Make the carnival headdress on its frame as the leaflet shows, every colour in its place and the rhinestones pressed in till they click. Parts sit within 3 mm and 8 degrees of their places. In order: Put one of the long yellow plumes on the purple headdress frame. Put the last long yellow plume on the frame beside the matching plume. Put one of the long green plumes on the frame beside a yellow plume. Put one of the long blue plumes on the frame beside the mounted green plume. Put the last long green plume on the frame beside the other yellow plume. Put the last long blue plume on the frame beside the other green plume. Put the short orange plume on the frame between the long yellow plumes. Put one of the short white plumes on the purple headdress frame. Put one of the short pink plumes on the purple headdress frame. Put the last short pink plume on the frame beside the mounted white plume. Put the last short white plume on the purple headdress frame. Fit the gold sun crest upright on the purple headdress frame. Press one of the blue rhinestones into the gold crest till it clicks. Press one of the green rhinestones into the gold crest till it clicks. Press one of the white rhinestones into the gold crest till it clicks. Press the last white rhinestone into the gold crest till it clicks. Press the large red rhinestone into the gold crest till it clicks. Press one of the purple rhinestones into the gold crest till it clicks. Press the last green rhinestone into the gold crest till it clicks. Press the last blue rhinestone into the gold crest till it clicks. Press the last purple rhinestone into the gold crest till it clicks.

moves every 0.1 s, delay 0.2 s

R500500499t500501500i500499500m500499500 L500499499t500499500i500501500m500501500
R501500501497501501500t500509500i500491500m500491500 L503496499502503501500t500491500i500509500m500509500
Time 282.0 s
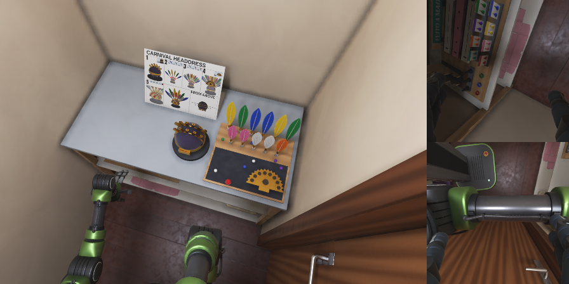C566 R482679207500600500509500600126t500425646i512574647m488574647e489701258 L380826337505588548492548413126t500575645i512426647m488426647e371780240

R502500503491501501500t500512500i500488500m500488500 L508492500504507503500t500488500i500512500m500512500
R504501508482503503500t500511499i500489499m500489499 L516483501507515506500t500489500i500511500m500511500
R507503514473504504500t500510499i500490499m500490499 L523473502509523511500t500489500i500511500m500511500
R509505518465505506500t500511500i500489500m500489500 L529463502510530515500t500489500i500511500m500511500
R511507520461505506500t500512500i500488500m500488500 L532457502509533518500t500489500i500511500m500511500
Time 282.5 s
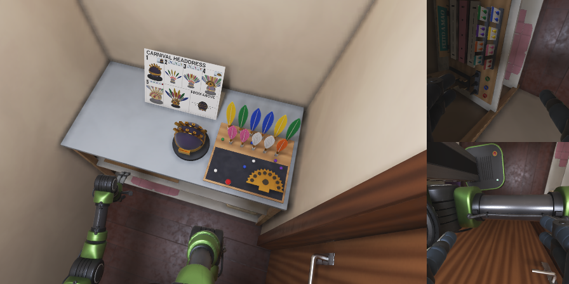C566 R483679209497598481512519598102t500439645i512559647m488559647e491711258 L385821337507584553475553419103t500561646i512441647m488441647e374781238

R511508521460505507500t500512500i500488500m500488500 L533453503508534520500t500489500i500511500m500511500
R511510521460505508500t500512500i500488500m500488500 L532450505506534521500t500489500i500511500m500511500
R511511520460505508500t500512500i500488500m500488500 L532448507504533522500t500489500i500511500m500511500
R512512520461505508500t500512500i500488500m500488500 L533446509503533522500t500499500i500501500m500501500
R512512520461504509500t500512500i500488500m500488500 L535446511501533522500t500495499i500504499m500504499
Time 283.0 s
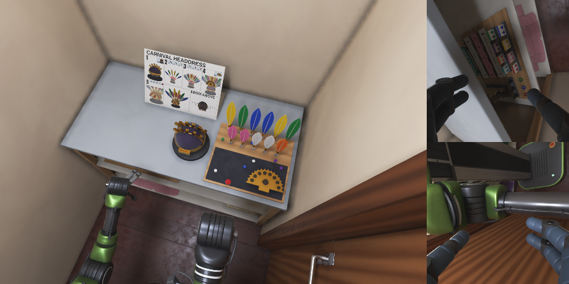C566 R488683217483569429513573567066t500458646i512541647m488541647e496741252 L399800339511581558425545451069t500544646i512458647m488458647e384779239

R513513520461504509500t500501500i500499500m500499500 L535445511500533522500i500504500m500504500
R513514520461504510500t500506499i500496499m500496499 L536445512499534521500i500504500m500504500
R513514520461504510500t500504500i500496500m500496500 L536445511498534521500t500489499i500509499m500509499
R513515521461504511500t500505500 L535446511498534521500t500497500i500502500m500502500
R514516521461503511500t500501500i500499500m500499500 L535446510499534521500t500492499i500507499m500507499
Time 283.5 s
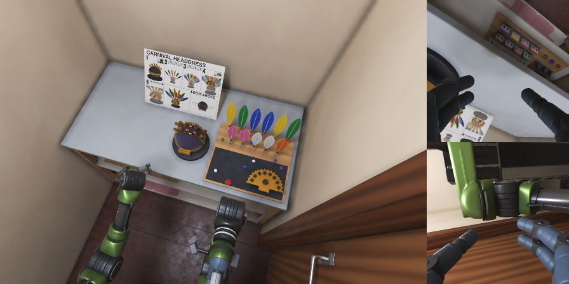C566 R494687226472513405502599513045t500469645i512531646m488531646e497769236 L415777345512585551401516497056t500537645i512464646m488464646e395766246

R514517521461503512500t500506499i500496499m500496499 L534447509500534521500t500504501i500498501m500498501
R515517522461503513500t500501500i500499500m500499500 L534447508500534521500
R515518522461503513500t500505499i500496500m500496500 L534447507501534521500
R516520522461503513500t500499501i500501501m500501501 L533447507502534521500i500498500m500498500
R516522522462503514500i500500501m500500501 L532450505504532520500
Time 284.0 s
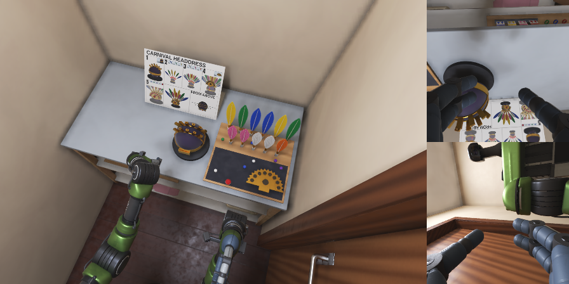C566 R501693237471452417483588455037t500473645i512527646m488527646e492791212 L431753349508589544413484548055t500537646i512464647m488464647e406751251

R516524522462503514500 L529454505505529519500
R516526522462503515500t500499500 L524462503505524515500
R516527522462502515500 L518471502505518511500
R515530521462502515500 L511481501504511507500
R515532520462502516500
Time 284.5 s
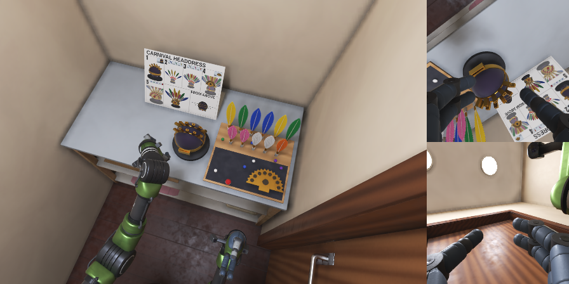C566 R509703248484409461465542416038t500472646i512527647m488527647e483803185 L443735352503588547447461576057t500537646i512463647m488463647e413741251

R515535518462502516500 L500496500501502501500
R514537517462502516500 L499499499
R513541515462502517500
R512544512462502517500
R509545509464501517500
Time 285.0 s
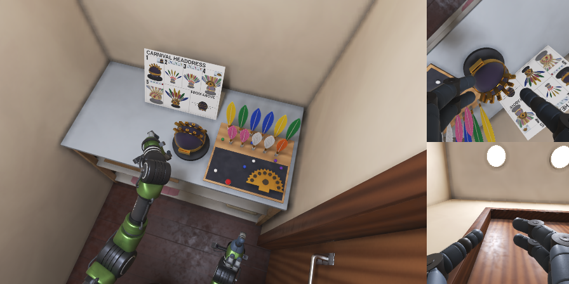C566 R517719258508402518460480411038t500472646i512527647m488527647e473805160 L445732352503587549452458577057t500537646i512463647m488463647e414740251

R507543505467501515500
R505538503472501513500
R503530502479501510500
R501520501486500506500
R500510500493500503500
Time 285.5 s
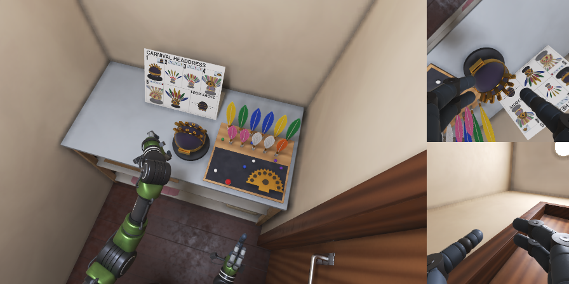C566 R521737262528425560468434432038t500472646i512527647m488527647e466803145 L445732352503587549452458577057t500537646i512463647m488463647e414740251

hold
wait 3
R499498499
R498497498 L498498498
L497498498
hold
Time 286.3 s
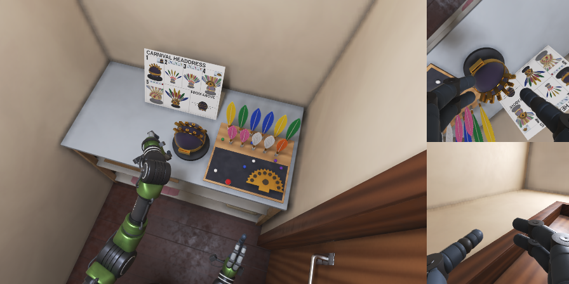C566 R521740262530429564470429436038t500472646i512527647m488527647e465802144 L445732352503587549452458577057t500537646i512463647m488463647e414740251

R499499499
hold
hold
hold
B503503497
B508509491
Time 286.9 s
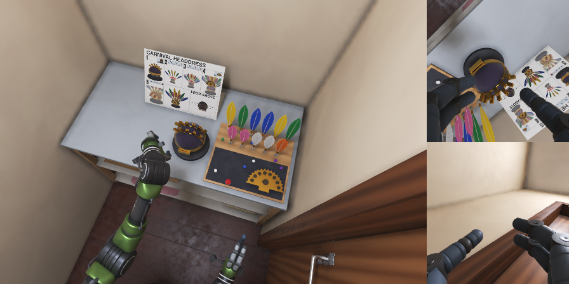C566 R521740262530429564470429436038t500472646i512527647m488527647e465802144 L444732352503587549452458577057t500537646i512463647m488463647e413740251

B514516484
B519521479
B523526474
B528531468
L500499498 B533536463
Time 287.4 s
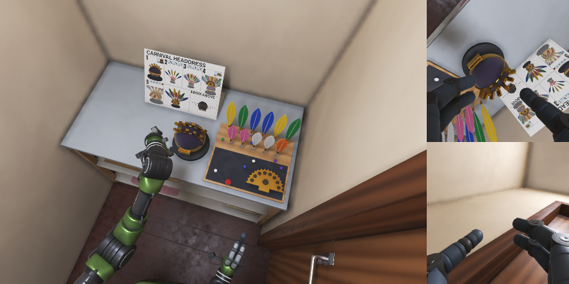C566 R520740264534429562466429438038t500472646i512527647m488527647e457802150 L449732359506587549457458580057t500537646i512463647m488463647e411740260

B537540459
B540543455
B543546452
B546549450
B547551448
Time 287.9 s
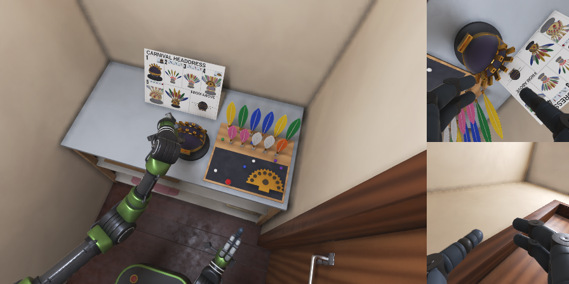C566 R517740270544429556457429444038t500472646i512527647m488527647e437802167 L462732374514587547470458586057t500537646i512463647m488463647e410740283

B548551446
B549552445
B549552445
B548551447
B547549449
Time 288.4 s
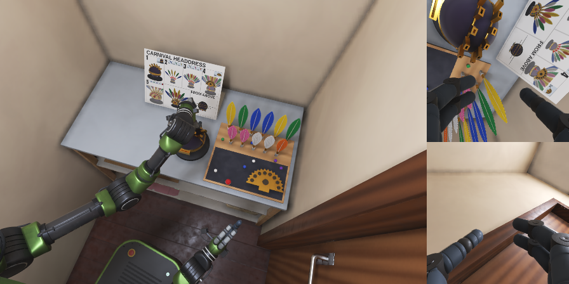C566 R515740277554429546446429454038t500472646i512527647m488527647e416802193 L483732390523587543488458590057t500537646i512463647m488463647e413740312

B545548450
B542545453
B539542457
B535538461
B531534465
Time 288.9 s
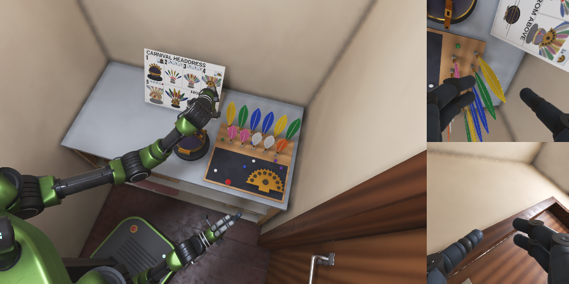C566 R515740285561429535439429465038t500472646i512527647m488527647e402802219 L503732402530587538505458591057t500537646i512463647m488463647e421740337

B526529470
B522524475
B516518481
B511512487
B506507493
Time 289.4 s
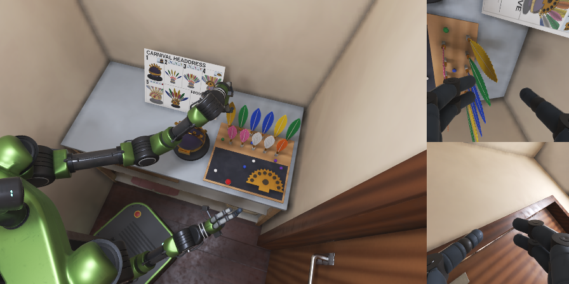C566 R516740289565429529435429472038t500472646i512527647m488527647e396802236 L517732407534587535515458590057t500537646i512463647m488463647e427740351

hold
hold
hold
hold
hold
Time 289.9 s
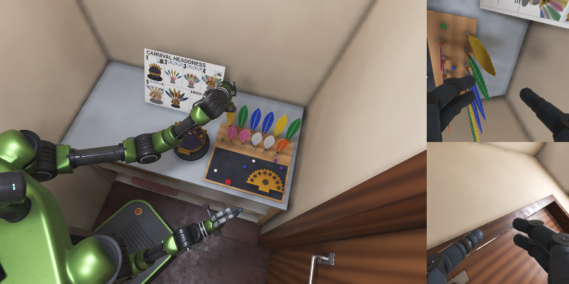C566 R516740289565429528435429472038t500472646i512527647m488527647e395802238 L518732406535587535516458589057t500537646i512463647m488463647e428740352

hold
hold
hold
L500511500
L501525501
L500543499
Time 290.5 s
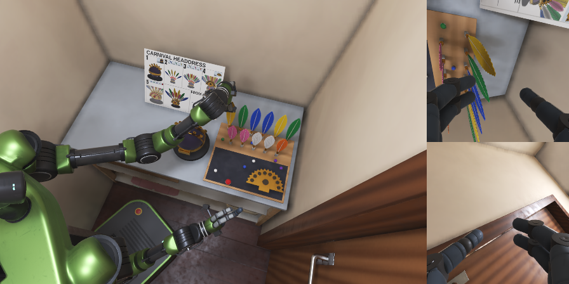C566 R516740289565429528435429472038t500472646i512527647m488527647e395802238 L518732407535587535516458590057t500537646i512463647m488463647e428741352

L499551497
L498547495
L497534496
L497517498
L498507499
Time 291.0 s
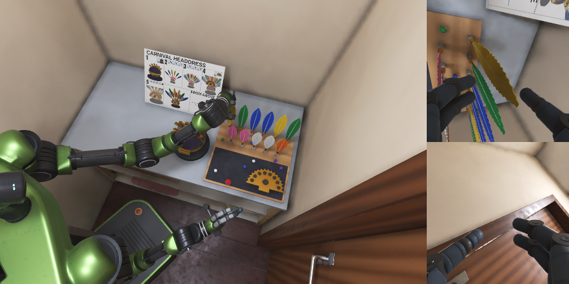C566 R516740289565429528435429472038t500472646i512527647m488527647e395802238 L519749406535587534516458590057t500537646i512463647m488463647e424750351

hold
hold
hold
L497497497
L495496494500500499500
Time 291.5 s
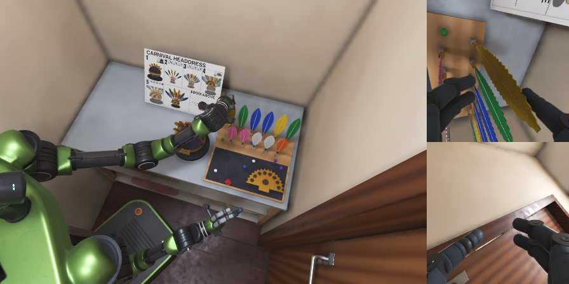C566 R516740289565429528435429472038t500472646i512527647m488527647e395802238 L519754405535587535516458590057t500537646i512463647m488463647e423754350

L496497494
L497498496
hold
hold
hold
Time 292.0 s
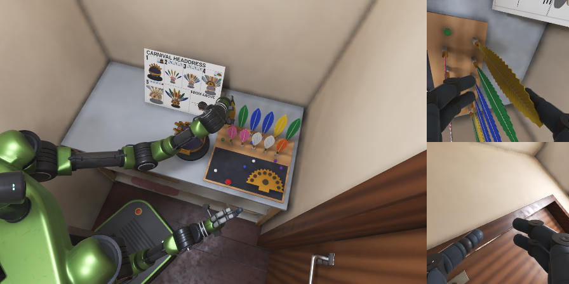C566 R516740289565429528435429472038t500472646i512527647m488527647e395802238 L518753404535587535515458590057t500537646i512463647m488463647e423755349

Lt500490500i500507500m500507500
Li500511498m500511498
Lt500490500i500511498m500511498
Lt500490500i500511498m500511498
Lt500491499i500511497m500511497
Lt500494500i500510497m500510497
Lt500497500i500510497m500510497
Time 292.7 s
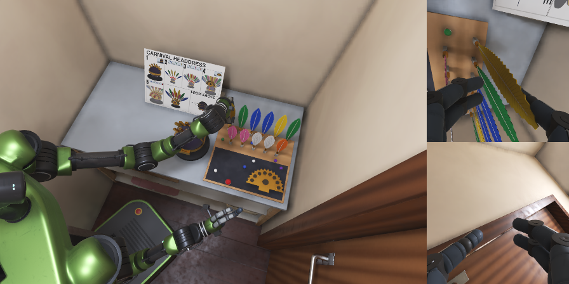C566 R516740289565429528435429472038t500472646i512527647m488527647e395802238 L518753404535587535515458590030t500524646i512477645m488477645e423755349

Li500510496m500510496
Li500510496m500510496
Li500510496m500510496
Li500509495m500509495
Li500509495m500509495
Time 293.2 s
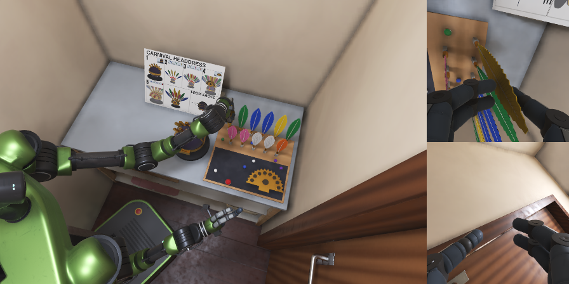C566 R516740289565429528435429472038t500472646i512527647m488527647e395802238 L518753404535587535515458590010t500519646i512492639m488492639e423755349

Li500509495m500509495
Li500508494m500508494
Li500508494m500508494
L498497500i500508494m500508494
L498493500i500508493m500508493
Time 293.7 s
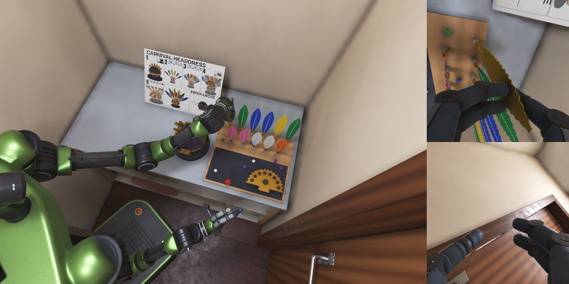C566 R516740289565429528435429472038t500472646i512527647m488527647e395802238 L518753404535587535515458590000t500519646i512505631m488505631e423755349

L499488500t500497499i500507493m500507493
L499483500t500494498i500507493m500507493
L499480500t500491497i500507493m500507493
L498478500t500488496i500507493m500507493
L497476499t500485495
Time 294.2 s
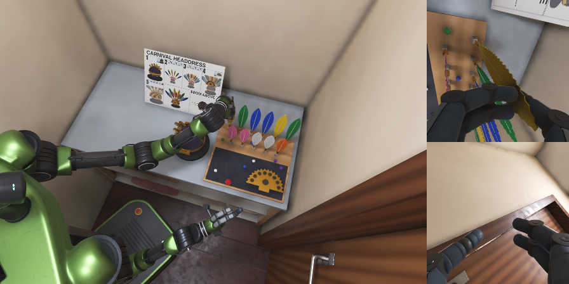C566 R516740289565429528435429472038t500472646i512527647m488527647e395802238 L518749404535587535515458590000t500523646i512513624m488513624e424752349

L489473495500500502500
L479469489501500504500
L466459483502500507500
L458451479503500508500
L453444478504500508500
